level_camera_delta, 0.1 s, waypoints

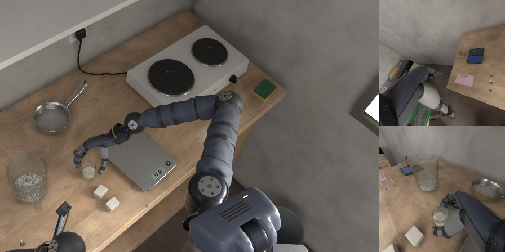R -55 1420 817, -13 82 -56, -97 0 24, 60, tips 15 11 124, 21 85 126, 4 86 125, -12 87 122, -27 89 109. L -163 1150 368, 0 100 0, 100 0 3, 96, tips 15 12 123, 21 -106 124, 4 -106 125, -13 -107 122, -28 -104 102. Camera 1468, 16 80 58, 98 -20 0

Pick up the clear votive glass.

R499500500500500500494t500503500i500498500m500496500r500495500l500497500 L500500500
